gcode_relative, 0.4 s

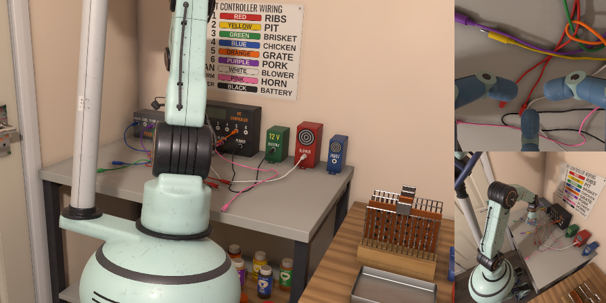R 363 219 106, -6 -14 -99, 91 -41 0, 27, tips 0 -21 132, 19 11 132, -18 10 132. Base. Camera -882 -491 529, 87 39 -30, 42 -90 4

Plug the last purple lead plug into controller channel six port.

G91 G1 X-29.5 Y7.6 Z-11.5 A3.6 B-1.6 C-26.5 S26.4
